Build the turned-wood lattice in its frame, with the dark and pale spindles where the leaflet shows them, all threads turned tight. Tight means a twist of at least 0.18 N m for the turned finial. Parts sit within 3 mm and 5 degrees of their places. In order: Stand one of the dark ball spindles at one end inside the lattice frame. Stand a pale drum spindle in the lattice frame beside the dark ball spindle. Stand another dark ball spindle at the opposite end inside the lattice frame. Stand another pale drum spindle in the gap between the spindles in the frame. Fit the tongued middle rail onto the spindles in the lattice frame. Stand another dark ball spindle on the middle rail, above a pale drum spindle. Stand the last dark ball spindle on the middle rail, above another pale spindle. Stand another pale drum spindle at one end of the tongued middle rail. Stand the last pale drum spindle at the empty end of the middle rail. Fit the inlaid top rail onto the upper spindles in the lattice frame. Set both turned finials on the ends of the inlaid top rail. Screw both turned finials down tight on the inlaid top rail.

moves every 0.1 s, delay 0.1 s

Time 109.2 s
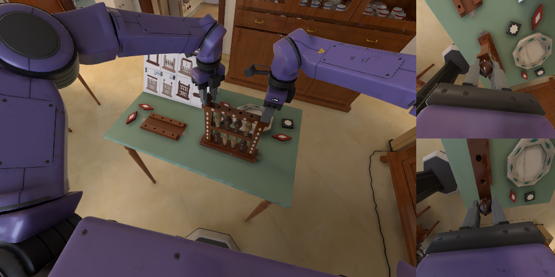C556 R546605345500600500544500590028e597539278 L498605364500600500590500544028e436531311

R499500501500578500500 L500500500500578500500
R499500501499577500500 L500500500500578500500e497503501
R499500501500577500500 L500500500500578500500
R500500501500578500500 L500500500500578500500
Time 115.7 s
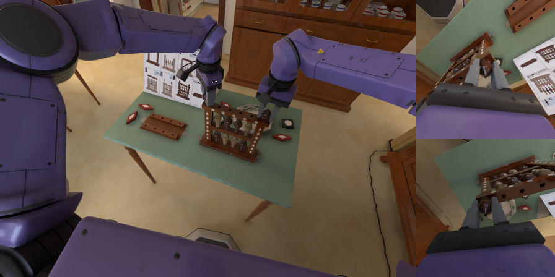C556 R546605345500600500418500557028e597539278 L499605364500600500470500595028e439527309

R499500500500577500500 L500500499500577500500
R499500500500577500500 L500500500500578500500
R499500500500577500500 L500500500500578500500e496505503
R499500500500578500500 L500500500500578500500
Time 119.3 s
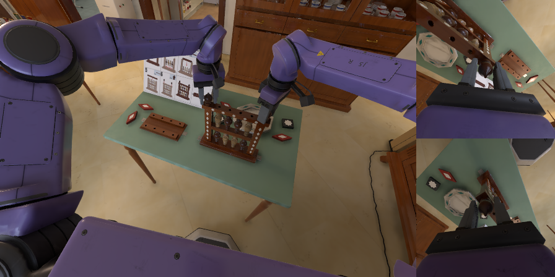C556 R546606345500600500434500424037e598542279 L499606364500600500402500481037e433536314

R500500500500424500500 L500500500501424500500
R500500500500423500500 L500500500500423500500
R500499500500423500500 L500500500500422500500
R500499500500422500500 L500499500500422500500
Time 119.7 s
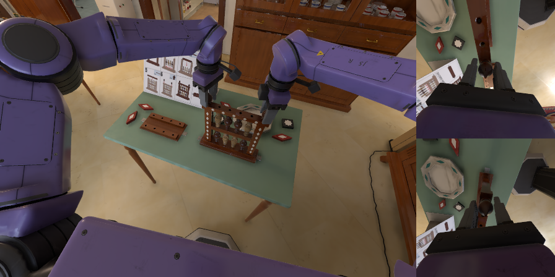C556 R546606345500600500507500400037e598542279 L499606364500600500443500418037e433536314

R500499500500422500500 L500499500500422500500e502495497
R500500500500422500500 L500499500500422500500
R500500500500422500500 L500500500500422500500
R500500500500422500500 L500500500500423500500
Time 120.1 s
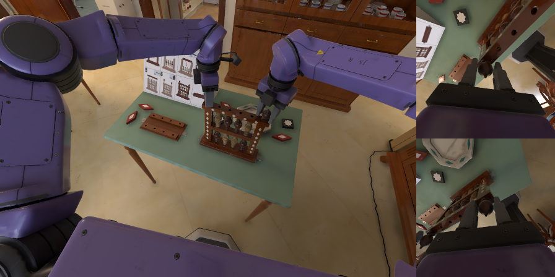C556 R546605345500600500578500437037e597541279 L499605364500600500522500403037e434534313

R500500500500423500500 L500500500500423500500
R500500500500423500500 L500500500500423500500
R500500500500423501500 L499500499500422500500e504493496
R500500499500422501500 L500500499500422500500
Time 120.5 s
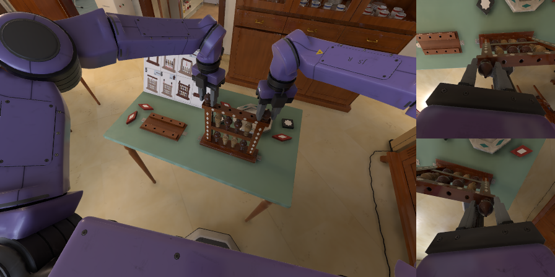C556 R546606345500600500599500514037e597540279 L499605364500600500587500450037e434534313

R500500499500422501500 L500500499500422500500
R500499499500422500500 L500500500500422501500
R500499500500422500500 L500499500500422501500
R500500500500422500500 L500500500500422500500
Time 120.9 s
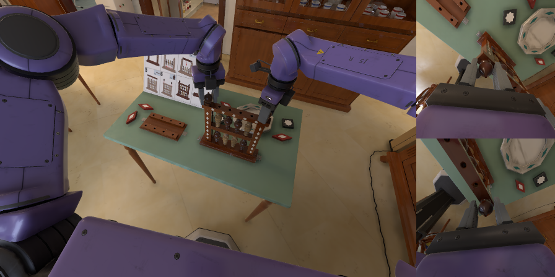C556 R546605345500600500557500582037e597540279 L499605364500600500595500530037e436531312

R500500500500423500500 L500500500500423500500
R500500500500423500500 L500500500500423500500
R500500500500423500500 L500500500500423500500e507492495
R500500500500422500500 L500499500500422500500
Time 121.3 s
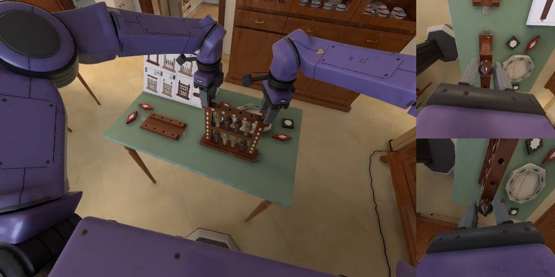C556 R546605345500600500478500598037e597539278 L499605364500600500543500590037e437530311

R500500500500422500500 L500500500500422500500
R500500500500426500500 L500500499500426500500
R500500500500445500500 L499500500500445500500
hold
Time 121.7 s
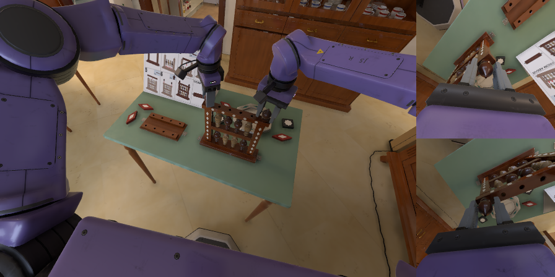C556 R546605345500600500414500550037e597539278 L499605364500600500463500593037e439528309

hold
R500500500500495500463 L500499500500495500463
hold
hold
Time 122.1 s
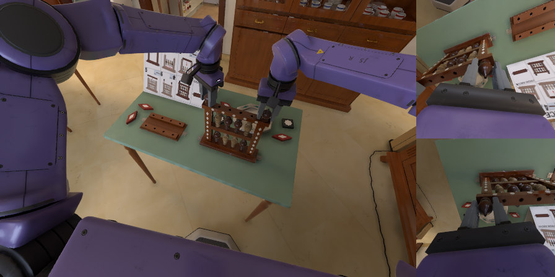C556 R546605345500600500403500525028e597539278 L498606364500600500439500579029e440527309

hold
R500500500500504500500 L500499500500504500500
R500500500500523500500 L500499500500523500500
R500500500500545500500 L500499500500545500500
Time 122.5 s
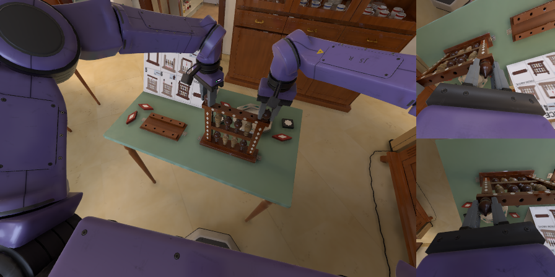C556 R546605345500600500403500526028e597539278 L498605364500600500440500580028e440527309

R500500500500564500500 L500499500500564500500
R500500500500573500500 L500500500500573500500
R500500500500576500500 L501500500500576500500
R500500500500577500500 L501500500500577500500e496505503
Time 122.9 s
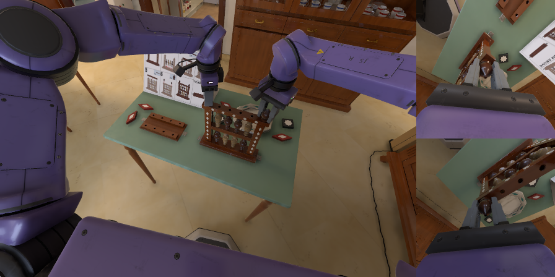C556 R546605345500600500438500578028e597539278 L498606364500600500499500600028e438529310

R500500500500577500500 L501500499500577500500
R500500500500578500500 L501500499500578500500
R499500500500578500500 L500500499500578500500
R499500500500578500500 L500500499500578500500
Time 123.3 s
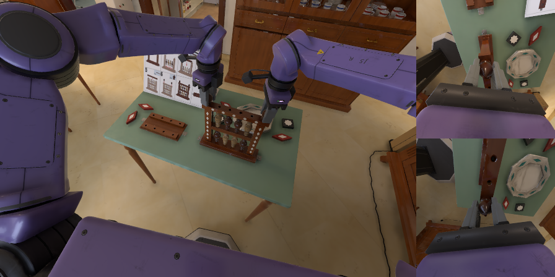C556 R546605345500600500515500599028e597540278 L499606364500600500573500569028e437530311

R499500500500578500500 L500500499500578500500
R500500500500577500500 L500500499500577500500
R500500500500577500500 L500500499500577500500
R500500500500578500500 L500500499500577500500
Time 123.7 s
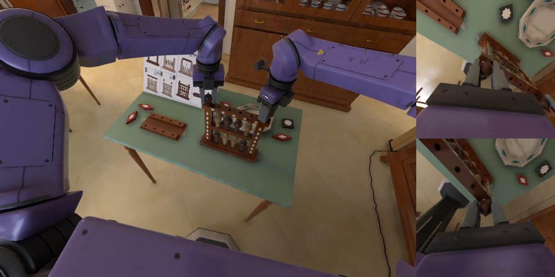C556 R546606344500600500583500556028e597540279 L499606364500600501600500493028e435532312

R500500500500578500500 L500500499500578500500
R500500501500578500500 L500500499500578500500e499502501
R500500501500578500500 L499500499500578500500
R500500501500578500500 L499500499500578500500
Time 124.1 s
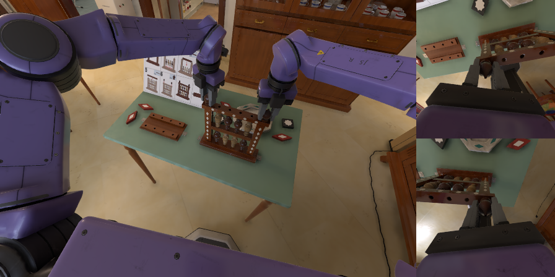C556 R546605344500600500597500478028e597541279 L499606364500600500563500422028e434534313

R500500501500578500500 L499500499500578501500
R500500500500578500500 L499500499500578501500
R500500500500577500500 L499500499500578501500
R500500500500577500500 L499500500500577500500
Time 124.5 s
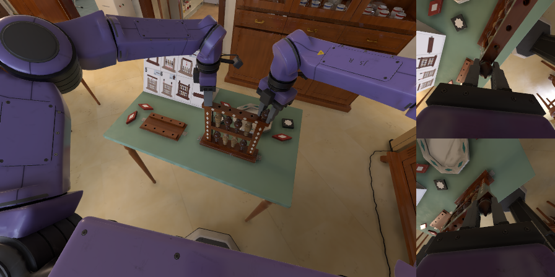C556 R546605344500600500550500413028e598541279 L499606364500600500485500401028e433535313

R500500500500578500500e499499501 L499500500500577500500
R500500500500578500500 L499500500500577500500
R500500500500578500500 L499500500500578500500
R500500500499574500500 L499500500500574500500
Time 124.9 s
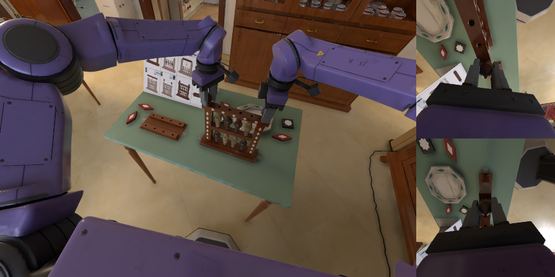C556 R546606345500600500470500405028e598542279 L499606364500600500418500443028e433536314

R500500500499555500500 L499500500500555500500
L500500500500533500500
R500500500500514500500
R500500500500505500500
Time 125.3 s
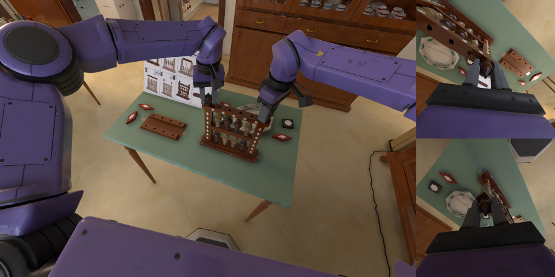C556 R546606345500600500424500435028e598542279 L499606364500600500400500496028e432537315

hold
hold
hold
R500500500500500500510 L500500500500500500510
R500500500500500500509 L500500500500500500509
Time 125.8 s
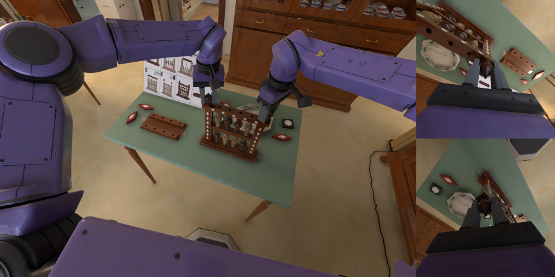C556 R546606345500600500422500437028e598542279 L499606364500600500400500499028e432537315

hold
hold
R500500500500496500500 L500500500500496500500
R500500500500477500500 L500500500500477500500
